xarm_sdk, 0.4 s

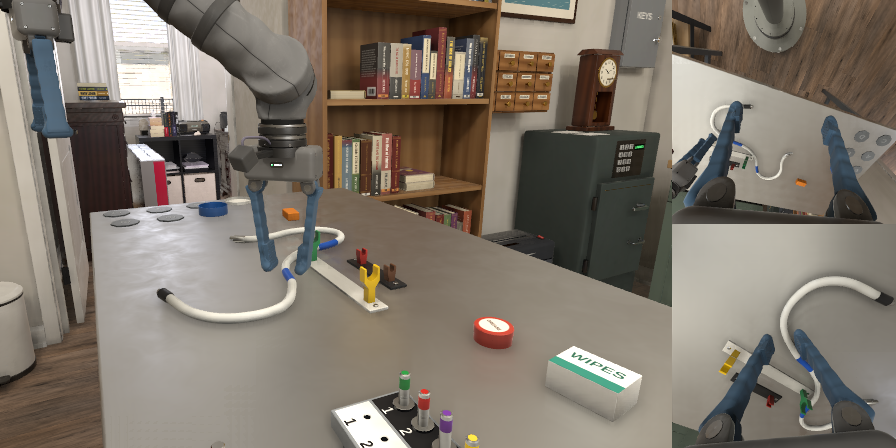R 522 -358 71, 0 0 -100, -22 98 0, 32. L 415 -33 254, 0 0 -100, 43 90 0, 124. Camera -3 -714 300, 85 45 -27, 47 -89 0
right.set_servo_cartesian([522.2, -358.2, 71.2, 180.0, -0.2, -167.2])
right.set_gripper_position(220)
left.set_servo_cartesian([414.5, -33.3, 254.1, -179.9, 0.0, 154.8])
left.set_gripper_position(850)

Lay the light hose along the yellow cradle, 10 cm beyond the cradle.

right.set_servo_cartesian([518.8, -358.5, 22.0, 180.0, 0.5, -169.1])
left.set_servo_cartesian([414.6, -33.4, 254.1, -179.9, 0.0, 154.8])
